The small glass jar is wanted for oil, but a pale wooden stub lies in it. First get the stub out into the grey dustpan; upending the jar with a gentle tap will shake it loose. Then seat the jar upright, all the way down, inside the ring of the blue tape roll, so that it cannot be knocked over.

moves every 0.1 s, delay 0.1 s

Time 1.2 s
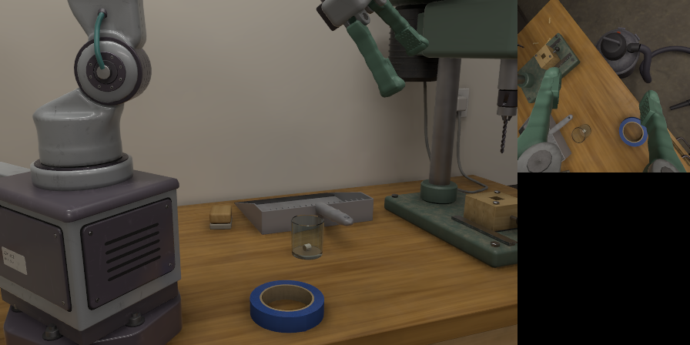C514 R548508407563577502452541422100

hold
R496504506500499502500
R491510516500498504500
R485518527499496507500
R479525536498494510500
R477529540497493512500
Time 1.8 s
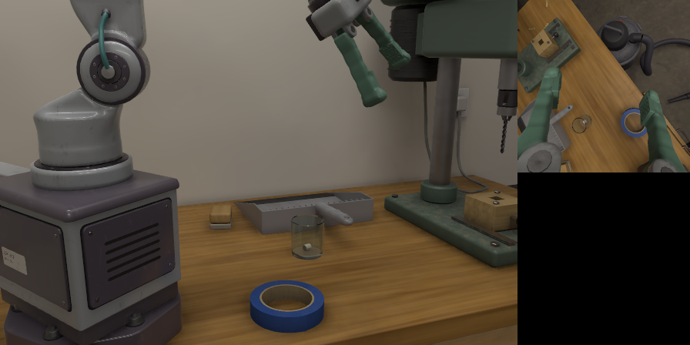C514 R543513416557582504453537420100

R476530541495493512500
R477530541493493511500
R478531541492493509500
R479533540490493507500
R480533538489493506500
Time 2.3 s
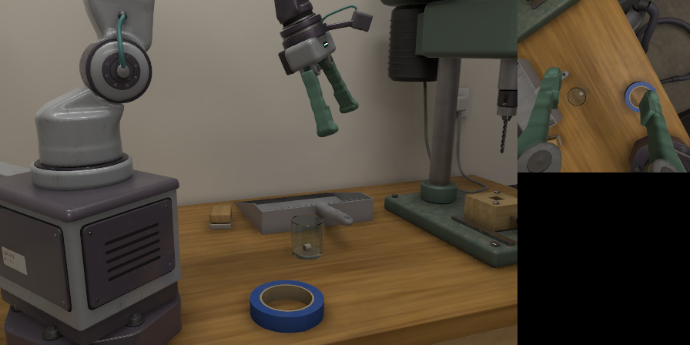C514 R530530438540592499459517410100

R482534537488494502500
R484536536487494498500
R487537534488494495500
R490536530490496491500
R495535524493497488500
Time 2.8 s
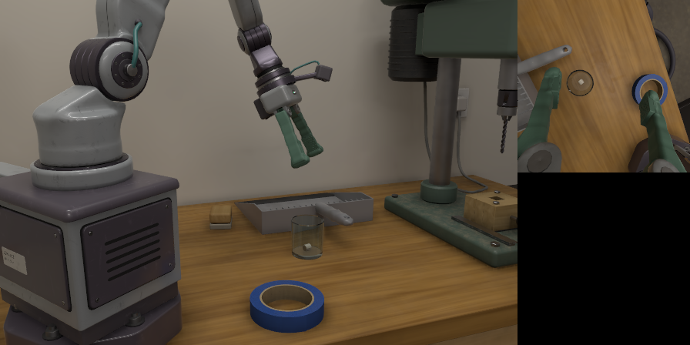C514 R521550457542589481469494405100

R499535518497498487500
R502532513501498487500
R504524508504499490500
R504516504505500493500
R502507501
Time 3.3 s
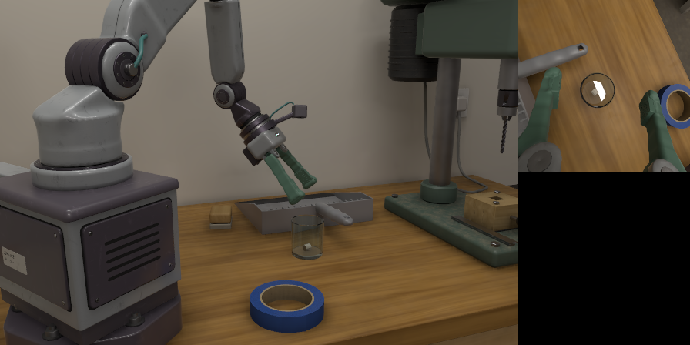C514 R521566465560577480471498404100

hold
hold
hold
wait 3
R502509498500502500500
R504519497500503500500
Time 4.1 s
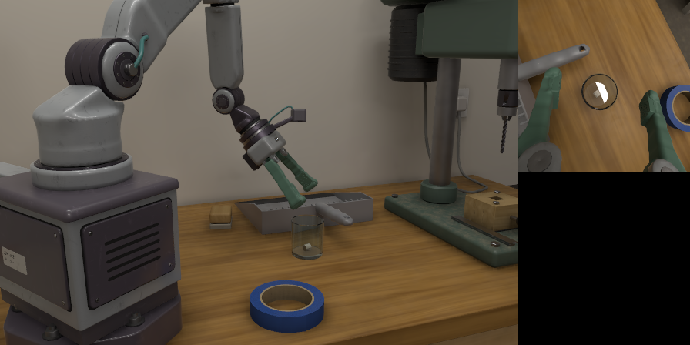C514 R521567465562577481470500404100

R505527497499504500500
R505529498500504500500
R504526498
R504521499500501500500
R503515499
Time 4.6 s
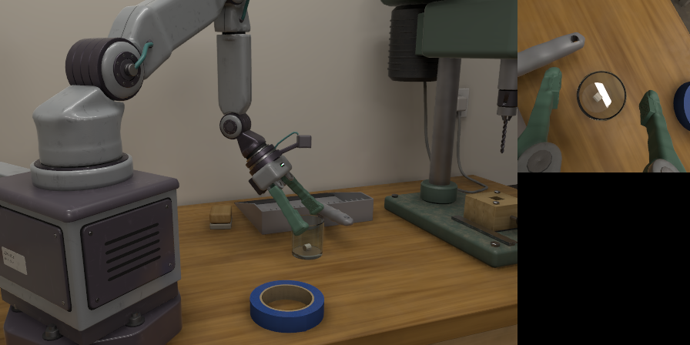C514 R524580463560576477464500407100

R502509499
R501504500
hold
hold
R500500500500500500460
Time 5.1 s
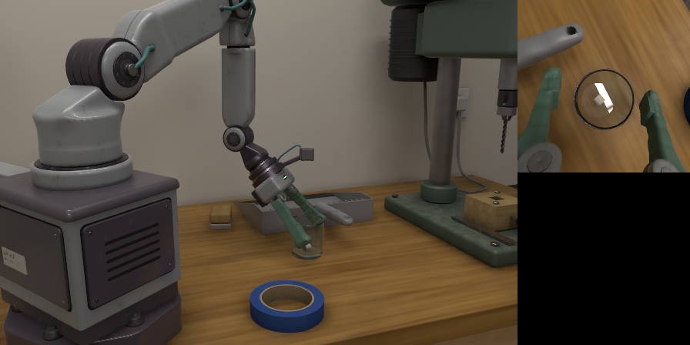C514 R525585463560576477464500407100

R500500500500500500460
R500500500500500500460
R500500500500500500467
hold
hold
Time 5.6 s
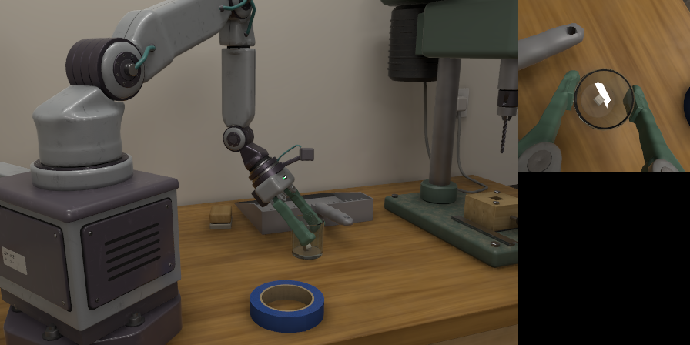C514 R525585463560576477464500407060

hold
hold
R499490501
R498479504501500502500
R496470514504500506500
R493468523507500510500
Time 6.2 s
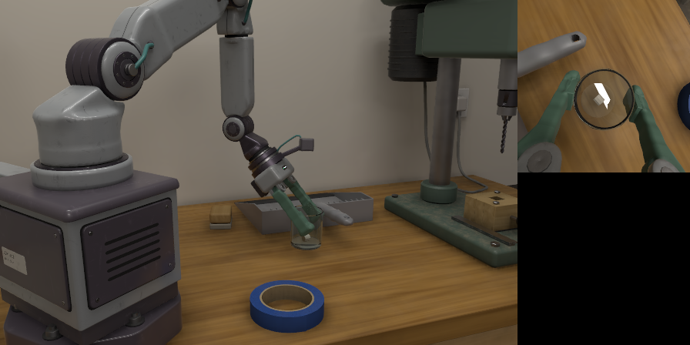C514 R524579464558578478464500407060

R491473530509500513500
R490481534510501515500
R490488535510500514500
R490492534509500512500
R489494535509500512500
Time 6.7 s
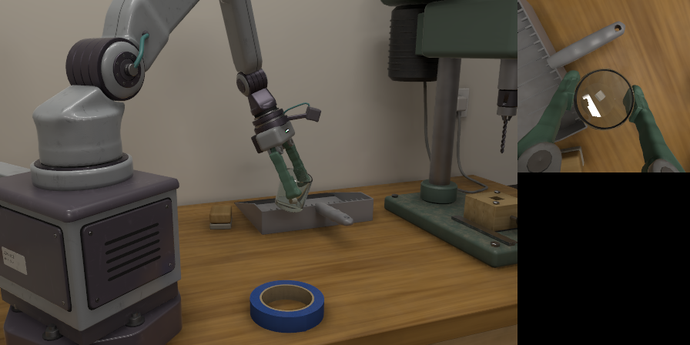C514 R519568482538592492463508407060

R488495537509500512500
R488497539509500512500
R487499541510499513500
R486500543510499514500
R486502544511500515500
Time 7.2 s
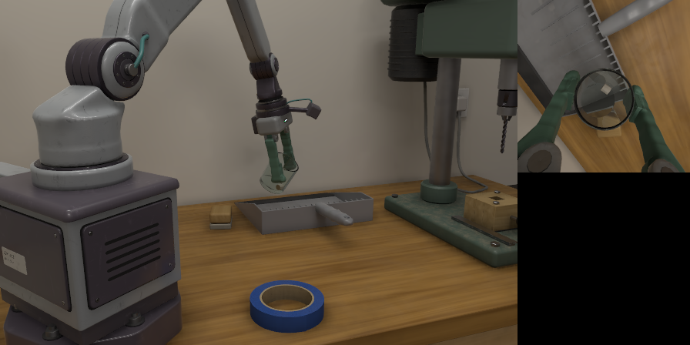C514 R513565503517598509460515409060

R486504544512500515500
R487505542512500515500
R488505537511500515500
R491504528510500513500
R494503519508500510500
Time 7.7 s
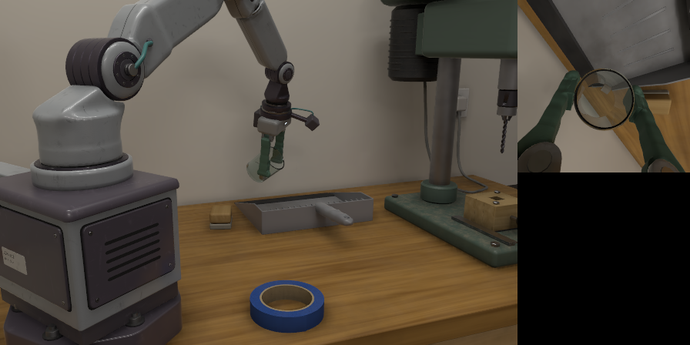C514 R507568525491596528456521413060

R497502509504500506500
hold
hold
hold
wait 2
R500501500
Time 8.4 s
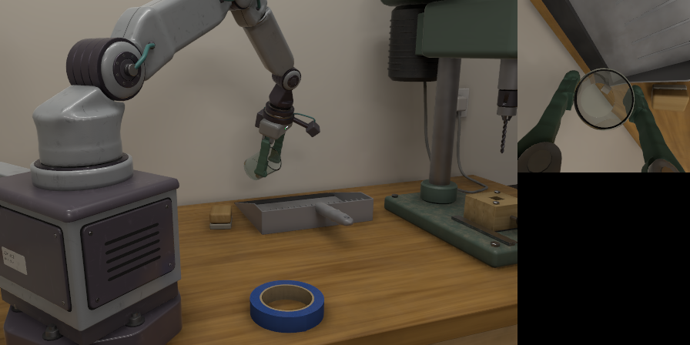C514 R505568528484593533454522414060

hold
hold
R500500500501500501500
R499500500503500504500
R499500500506500508500
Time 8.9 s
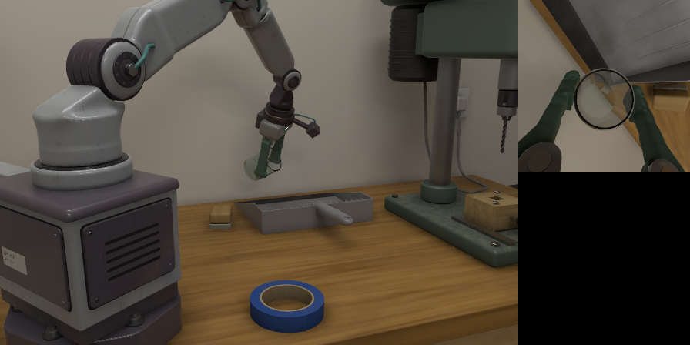C514 R505569528483593534454523414060

R499501502509500512500
R499503503511500515500
R499503504512500516500
R499503504512500515500
R499504503511501515500
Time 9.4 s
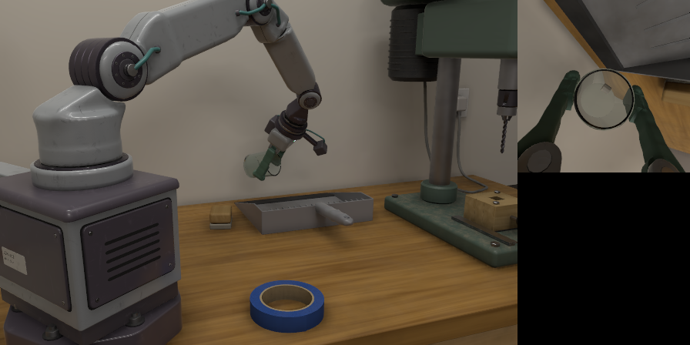C514 R505570529461578549448525418060

R500505503511501516500
R500504502512500516500
R500503501512500515500
R499502501512500515500
R499500501512500516500
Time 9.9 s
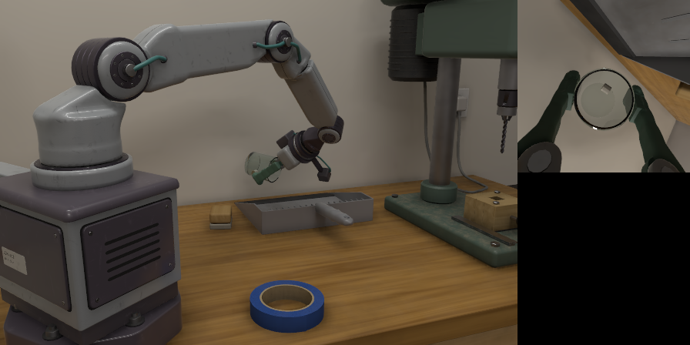C514 R504572531443552563440526424060

R499498501511500516500
R500496500511500515500
R500495500511500514500
R500493500510501513500
R500492500508501511500
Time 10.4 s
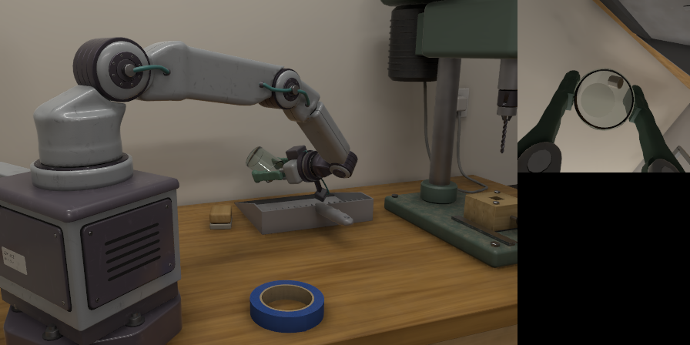C514 R504571531432520571433523429060

R500491500507500510500
R500492500506500508500
R500494500504500506500
R500496501502500503500
hold
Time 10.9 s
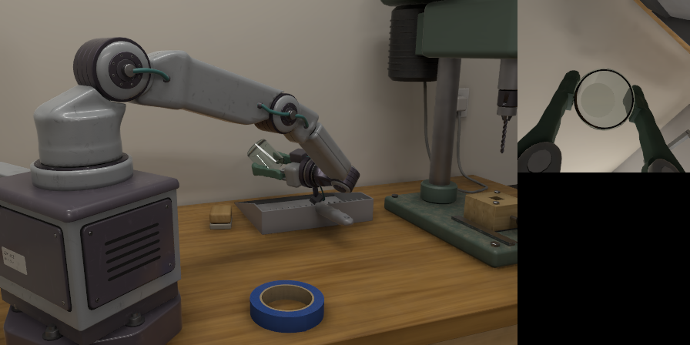C514 R504567531431502572430520432060

hold
hold
hold
hold
R500500500496501498500
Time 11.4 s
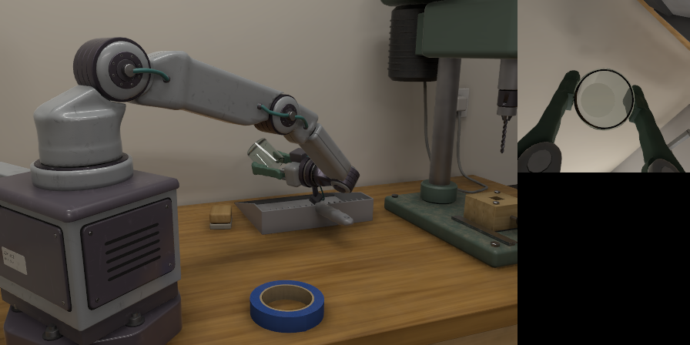C514 R504566531431502572430521432060

R500500500491502495500
R500500500487502492500
R500501500485503491500
R500501500484503491500
R500501499483503490500
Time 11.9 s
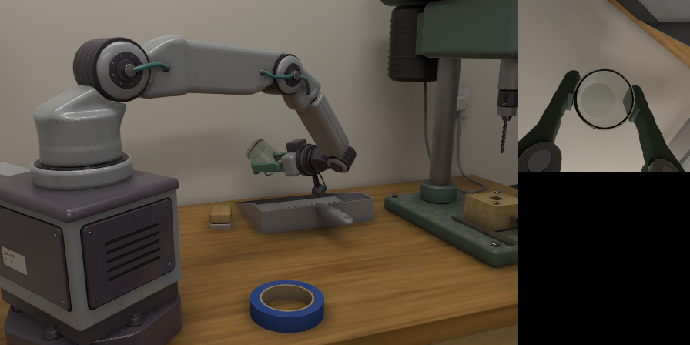C514 R504567531436524573428515432060

R501501499483503490500
R501500498483504490500
R501500495484504491500
R501501490484503491500
R501501483483503491500
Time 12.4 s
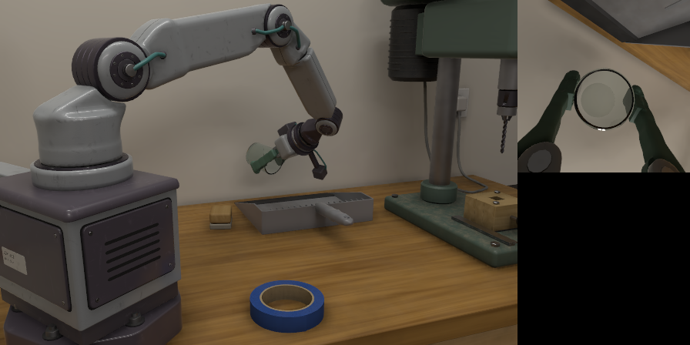C514 R505567529448557564426507433060

R501500476483504490500
R501500469483504490500
R501500464484503491500
R501500458484503491500
R501500453483503491500
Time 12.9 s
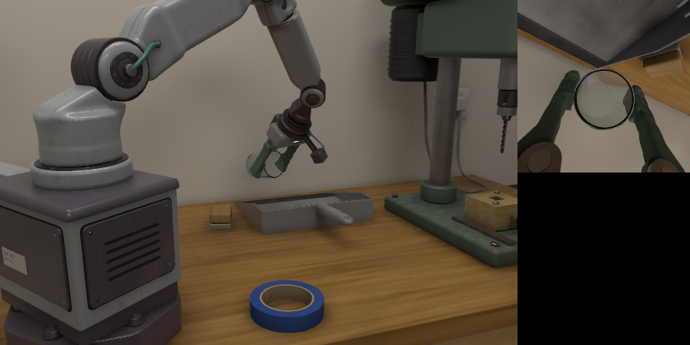C514 R505567513465582546422501438060

R501500449483503491500
R501500446483503491500
R501500444482503491500
R501500443482503491500
R501500441483504491500
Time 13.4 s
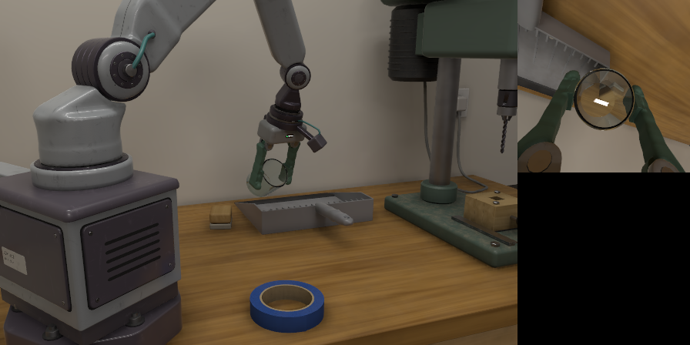C514 R506567485483597519418497443060

R502500441483504491500
R502500446484503491500
R502500451485503492500
R501500454485503492500
R502500456486503492500
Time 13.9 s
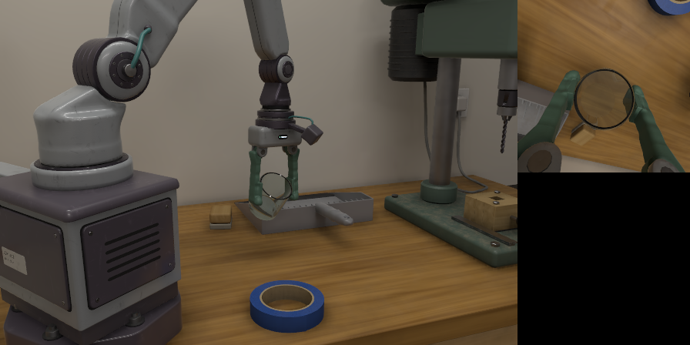C514 R507567456500600493414496449060

R502499457486503492500
R502499456485503492500
R502499457484504491500
R503499458483504491500
R503499460483504490500
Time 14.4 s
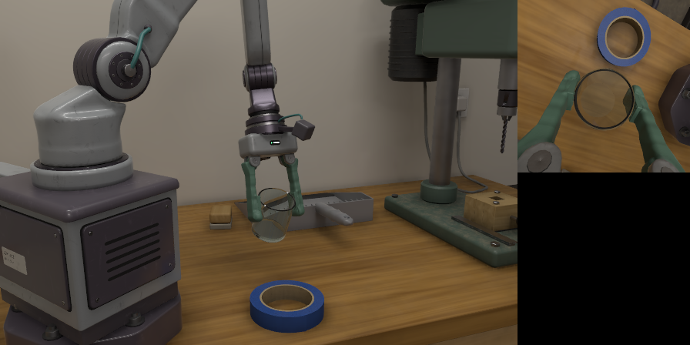C514 R507566434513594467410496456060

R503499464483503489500
R502499472483503490500
R502499481486503492500
R501499489491502495500
R500500495
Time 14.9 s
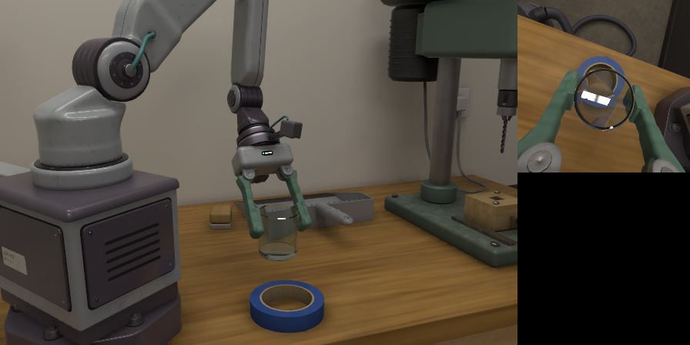C514 R508566419524578442408500461060

R500500498499500499500
hold
hold
R502504493
R505509485
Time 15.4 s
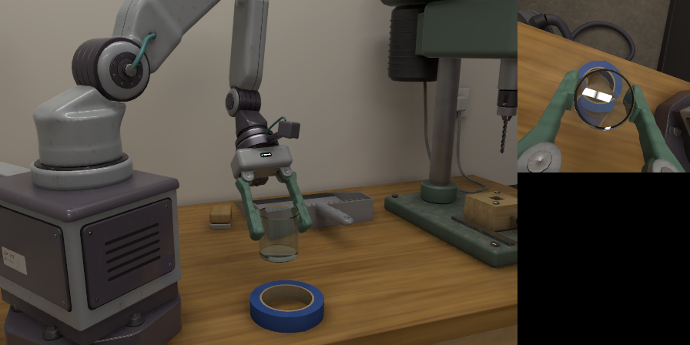C514 R508566418525576441408500462060

R506515481
R506519483
R504521489
R501521496
R500520500
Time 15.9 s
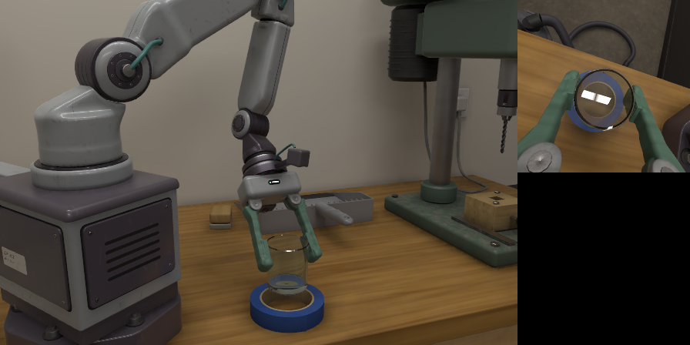C514 R511576409525576440408500462060

R500519501500500500500
R500516500
R500512500
R500508500
R500505501
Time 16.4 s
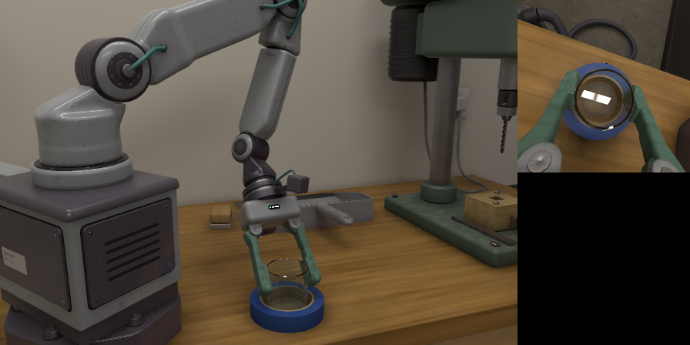C514 R511585409525576440408500462060

hold
hold
R500502500
hold
R500500500
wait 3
R500500500500500500518
hold
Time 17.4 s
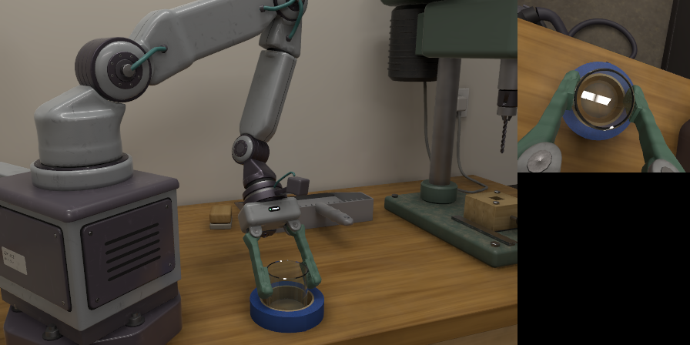C514 R511585409524576440408500462060

hold
hold
R500499500500500500522
R499494502
R498487506
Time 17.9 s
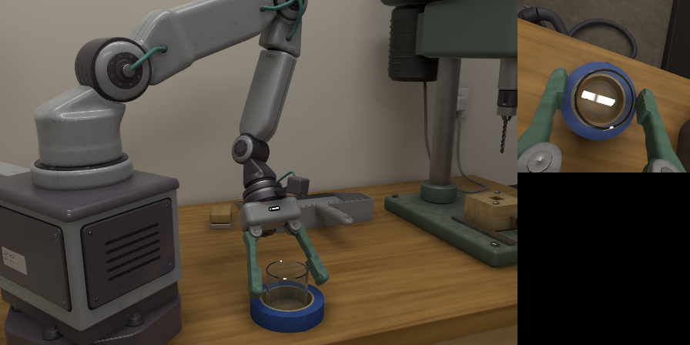C514 R511585410524576440408500462097

R496476511
R493465515
R492460518
R491461520
R492468518
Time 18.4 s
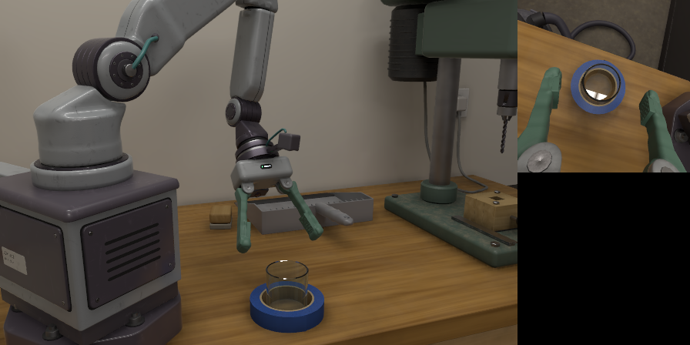C514 R508568417525577441408500462100

R493476514499501501500
R496487508
R499496503
hold
hold
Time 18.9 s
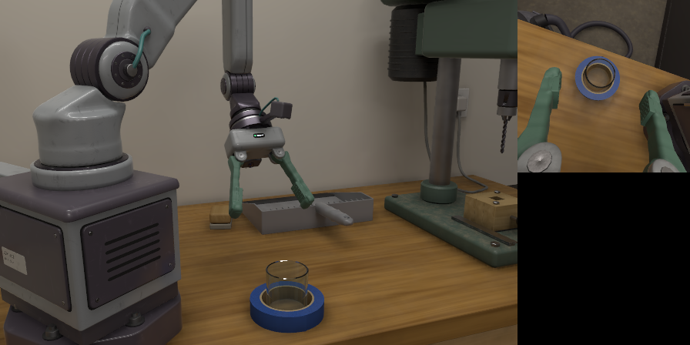C514 R505560423524576440407499462100

hold
hold
hold
hold
hold
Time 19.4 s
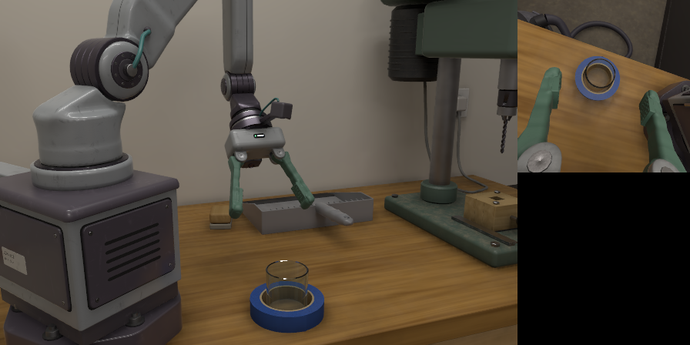C514 R505560423524576440407499462100

hold
hold
hold
hold
hold
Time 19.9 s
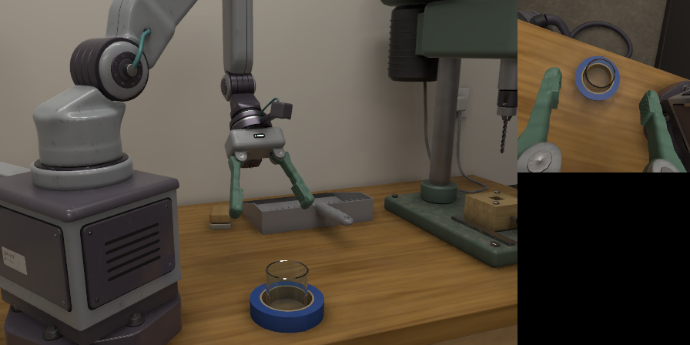C514 R505560423524576440407499462100

done
